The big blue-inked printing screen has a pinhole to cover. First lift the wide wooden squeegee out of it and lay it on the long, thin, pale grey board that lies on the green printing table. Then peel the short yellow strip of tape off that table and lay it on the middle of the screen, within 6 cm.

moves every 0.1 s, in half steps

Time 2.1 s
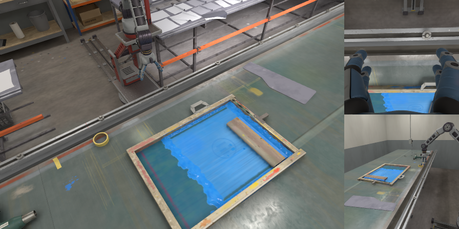C548 R452718541500600500583500556126t518426647i518574647m482574647r482426647e429598612

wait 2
R500498500
Re502500502
Re501502504
Re501504504
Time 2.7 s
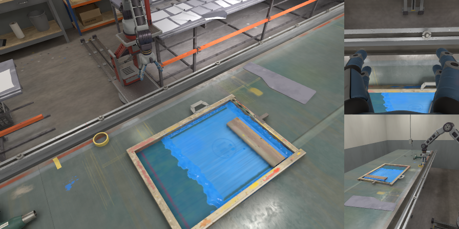C548 R452719541500600500583500556126t518426647i518574647m482574647r482426647e429598612

Re501504506
R500498502e501506508
R500500502e503508509
Re500510510
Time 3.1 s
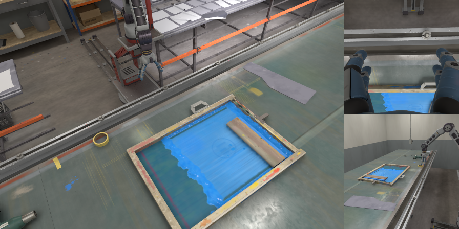C548 R452718541500600500583500556126t518426647i518574647m482574647r482426647e429599614

Re500514510
Re502516512
Re500518512
Re500520512
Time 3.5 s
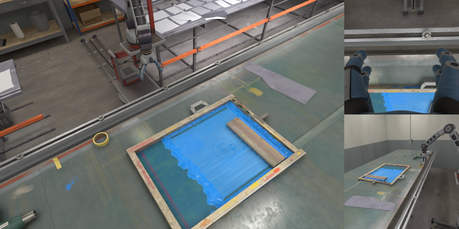C548 R452718541500600500583500556126t518426647i518574647m482574647r482426647e430602616

Re500522512
Re502522512
Re500522512
R500500500e500520510
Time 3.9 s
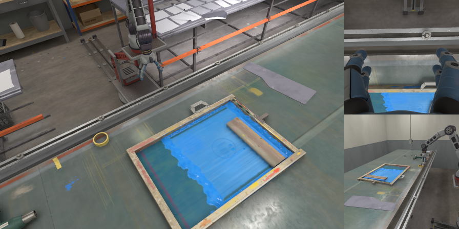C548 R452718541500600500583500556126t518426647i518574647m482574647r482426647e430607619

Re501518508
Re501516506
R500502498e501514504
Re502510502
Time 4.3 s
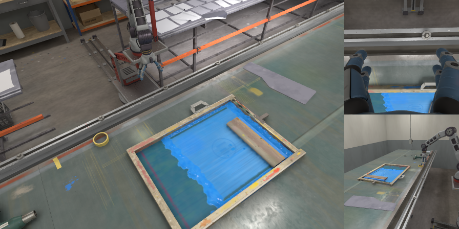C548 R452718541500600500583500556126t518426647i518574647m482574647r482426647e430610621

hold
hold
hold
B503500501
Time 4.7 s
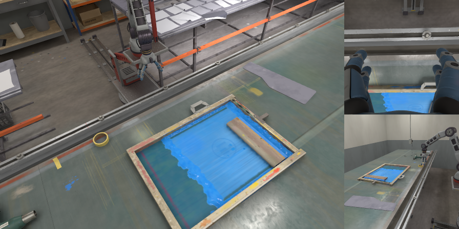C548 R452718541500600500583500556126t518426647i518574647m482574647r482426647e430611621

B510500505
B521500510
R502502500 B532500514
B542499518
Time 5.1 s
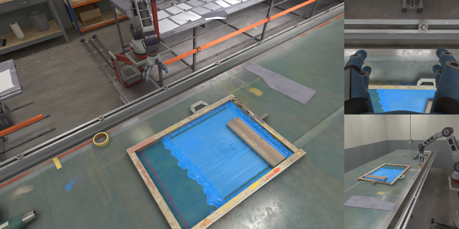C548 R463718535500600500581500558126t518426647i518574647m482574647r482426647e437611616

B550498522
B556498525
B562496528
B566494529
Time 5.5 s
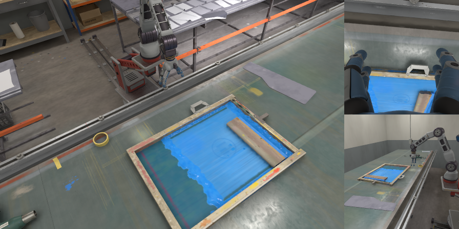C548 R491718521500600500576500565126t518426647i518574647m482574647r482426647e457611601

B568493530
B567492531
B566491530
B563489528
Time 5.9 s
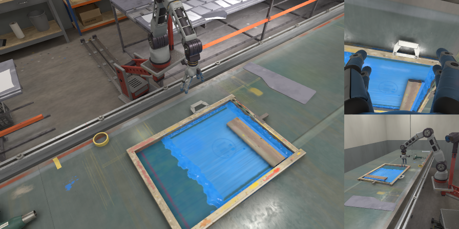C548 R523718506500600500570500571126t518426647i518574647m482574647r482426647e482611582

B557488526
B551489524
B543490520
B534491516
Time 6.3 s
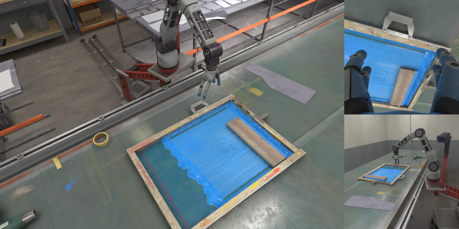C548 R545719496500600500565500576126t518426647i518574647m482574647r482426647e501611568

B525494511
B515496507
hold
hold
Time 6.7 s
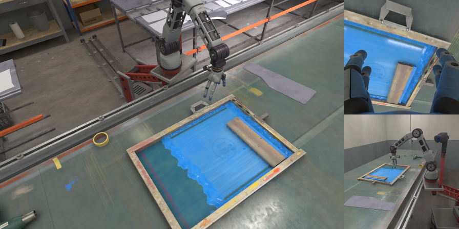C548 R551718493500600500564500577126t518426647i518574647m482574647r482426647e507611564

hold
hold
hold
R519512481500502500500
R540524460498506498500
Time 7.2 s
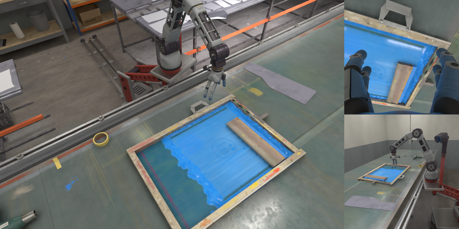C548 R552719492500600500565500576126t518426647i518574647m482574647r482426647e508612562

R559536442498508498500
R569538434496510497500
R576546425496512497500
R579544421495514495500
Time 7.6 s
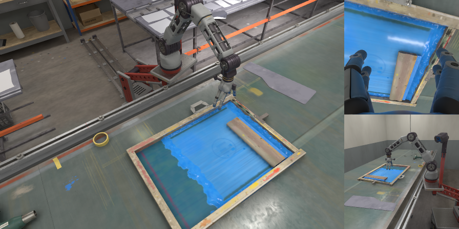C548 R566727478502600499570500571126t518426647i518574647m482574647r482426647e518622549

R581546419495516495500
R581546421495516495500
R578546423495516495500
R574542426495514495500
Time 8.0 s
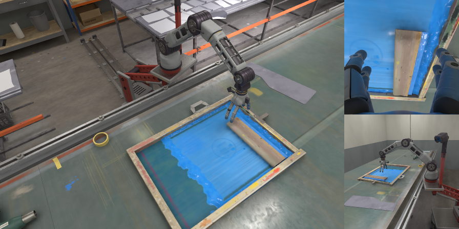C548 R583737461504600495578500563126t518426647i518574647m482574647r482426647e530640536

R564538435494512497500
R557534444494510497500
R548528453496508497500
R540524460498506498500
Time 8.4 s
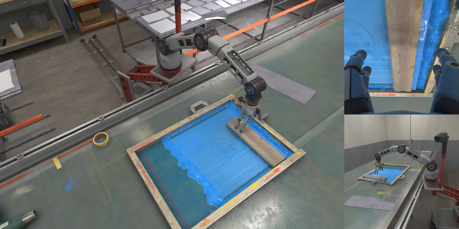C548 R596744449505600493582500557126t518426647i518574647m482574647r482426647e539659527

R534518465498504498500
R529516472
R517510482498502500500
hold
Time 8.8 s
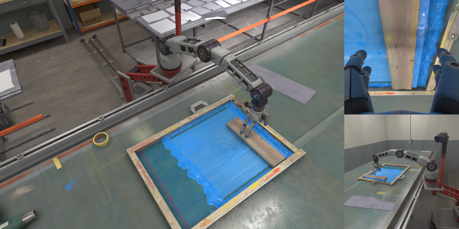C548 R602748443505600492584500555126t518426647i518574647m482574647r482426647e542672523

hold
hold
R507520493
R516542488
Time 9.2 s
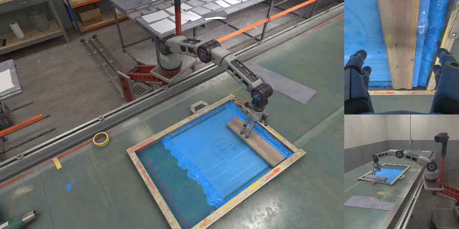C548 R603749443505599491584500555126t518426647i518574647m482574647r482426647e543674523

R520558487
R516556490498498498500
R509556493
R502546498
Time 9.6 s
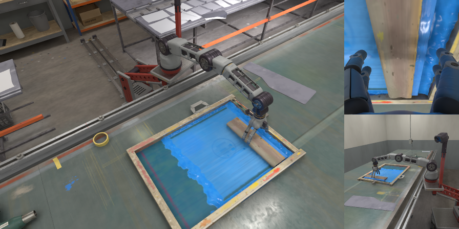C548 R606761440506599491583500555126t518426647i518574647m482574647r482426647e545686520

R502536498
R500526500
R500524500
R500518500
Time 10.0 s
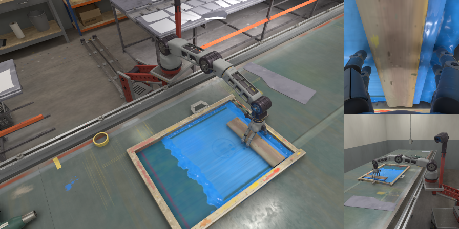C548 R606768440506599491583500555126t518426647i518574647m482574647r482426647e546689520

hold
R500502500
R500500500
hold
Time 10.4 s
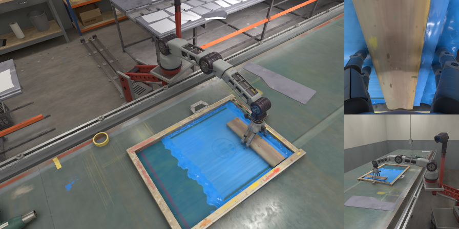C548 R606769440506599491583500555126t518426647i518574647m482574647r482426647e546690520

Rt500502500i500499500m500499500r500501500
Rt500505500i500495500m500495500r500505500
hold
Rt500504500i500496500m500496500r500504500
Rt500503500i500496500m500496500r500504500
Rt500503500i500496500m500496500r500504500
Rt500503500i500496500m500496500r500504500
Rt500503500i500496500m500496500r500504500
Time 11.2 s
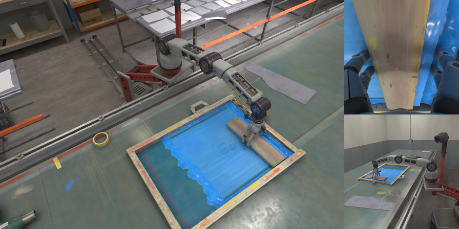C548 R606769440506599491583500555115t518434647i518565647m482565647r482435647e546690520

Rt500503500i500499500m500496500r500504500
Rt500503500i500501500m500501500r500499500
Rt500501500
Rt500513502i500476502m500477502r500522502
Rt500530501i500452499m500452499r500547498
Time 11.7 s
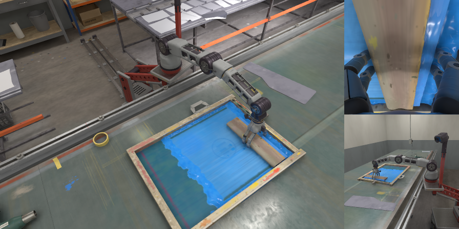C548 R606769440506599491583500555110t518438647i518564647m482564647r482437647e546690520

Rt500543497i500435490m500435490r500563489
R500496500m500437490
R500484500t500542497
R500466500r500562490
R498444502
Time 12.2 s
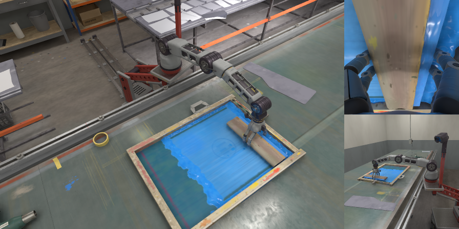C548 R606766440506599491583500555107t518440647i518562647m482562647r482439647e545689520

R497432504
R495434507
R493442509
R492446511
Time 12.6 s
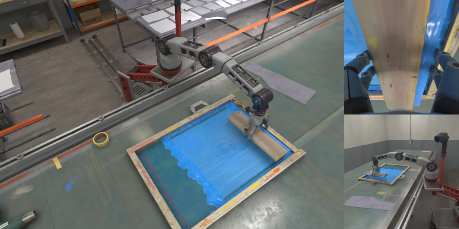C548 R605754442506599491583500555107t518440647i518562647m482562647r482439647e544679522

R492452511
R495470507
hold
hold
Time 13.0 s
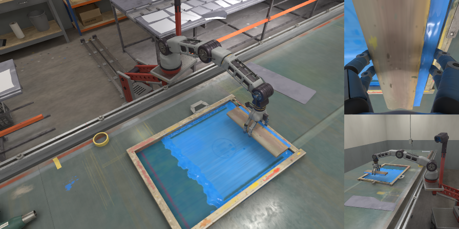C548 R604748443506599491583500555107t518440647i518562647m482562647r482439647e543673523

hold
R516496527
R534496558
R550494582500498500500
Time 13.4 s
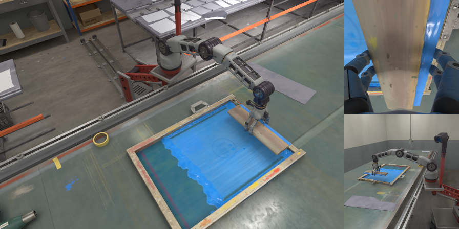C548 R607748449506599491583500555107t518440647i518562647m482562647r482439647e545668527

R553496589500496502500
R558496596
R558496598500496500500
R558496598
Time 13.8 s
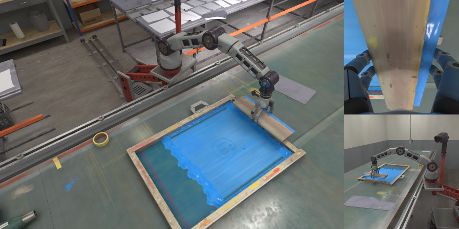C548 R619748469506599491582500557107t518440647i518562647m482562647r482439647e550659537

R558496596500496500500
R558496596500494500500
R558496598
R558496598500496500500
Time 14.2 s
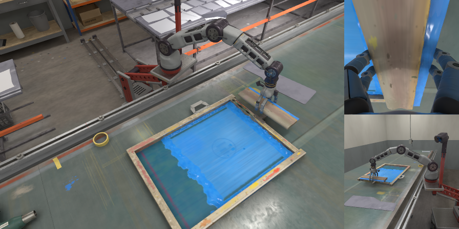C548 R631748490506599491580500560107t518440647i518562647m482562647r482439647e556654548

R558496598500496500500
R558498596500494498500
R558496596500494498500
R558496596500496500500
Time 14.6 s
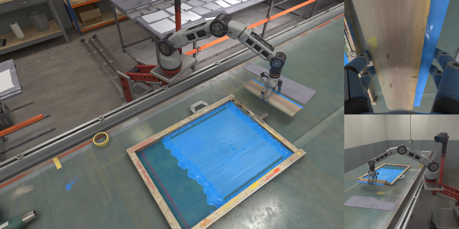C548 R644748510507599491578500563107t518440647i518562647m482562647r482439647e562652559

R558496598500496500500
R558496598502496500500
R558498598502496500500
R558498596500494500500
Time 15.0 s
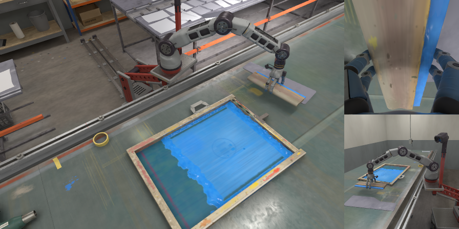C548 R656748531506599492576500565107t518440647i518562647m482562647r482439647e569655569

R558496596
R558496598500496498500
R558498598500496498500
R558498596500496500500
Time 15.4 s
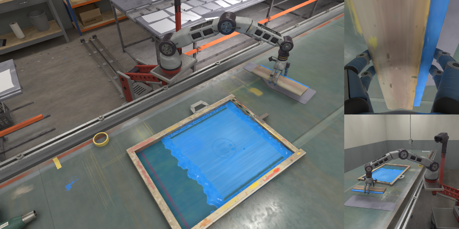C548 R669748552507599492574500567107t518440647i518562647m482562647r482439647e576661580

R559504594500496500500
R552518585
R546532570500498498500
R535548550
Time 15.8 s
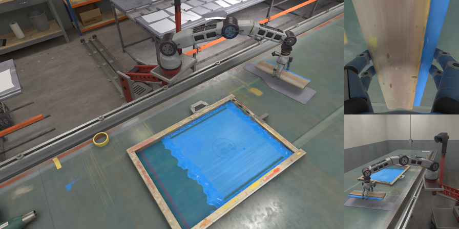C548 R680752570507599492573500569107t518440647i518562647m482562647r482439647e583675589

R525554532
R516552517
R511546508
R506534503
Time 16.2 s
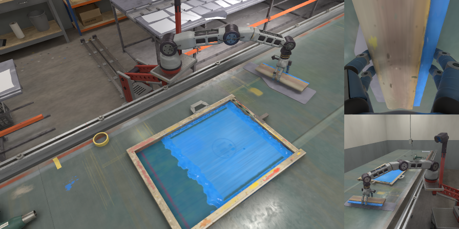C548 R684763575507599492573500569107t518440647i518562647m482562647r482439647e586687591

R504526501
R502516498
R502512498
R500506500
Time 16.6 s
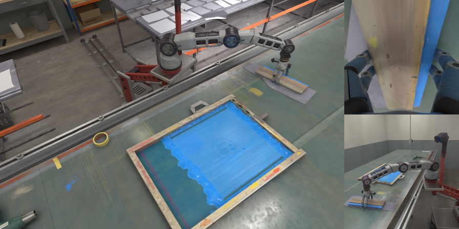C548 R684768575508599492573500569107t518440647i518562647m482562647r482439647e587691591

hold
hold
R500504500t500521501i500467501m500467501r500533500
Rt500499500i500500501m500500501r500500501
R500502500i500501500m500501500r500499500
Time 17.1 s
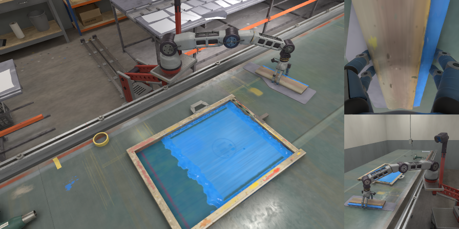C548 R684768575507599492572500569109t518439647i518563647m482563647r482438647e587691591

hold
R500500500t500500501i500499500m500500501r500501500
R500496500i500500501m500500501r500500501
R498480500t500496500i500504500m500504500r500496500
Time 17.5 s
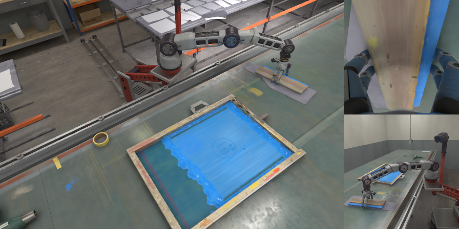C548 R684768575508599492573500569113t518436648i518565647m482565647r482436647e587691591

R496460499t500490499i500509500m500508500r500490500
R494438499t500488498m500508499
R494426501t500493499
R494422501
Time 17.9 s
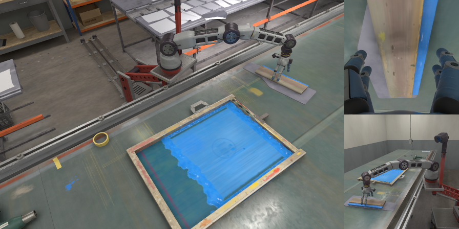C548 R683756575508599492573500569126t518425646i518574647m482573647r482426647e585682591

R496426501
R496432501
R496440501
R496464501500500502500
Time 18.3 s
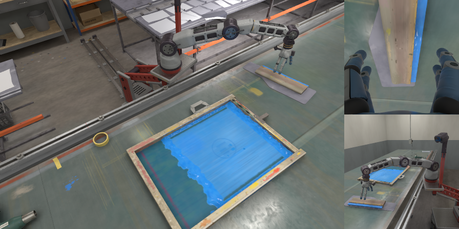C548 R682742575508599492572500569126t518426646i518574647m482574646r482426647e584676591

hold
hold
hold
hold
B499500495
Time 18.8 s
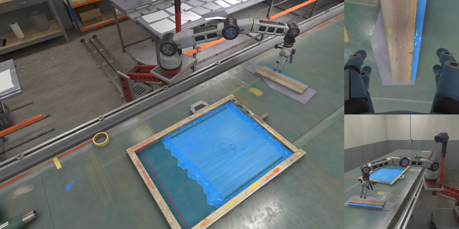C548 R682740576507599492572500569126t518426646i518574647m482574646r482426647e584676591

B499500486
B500501476
B501500466
B500499457
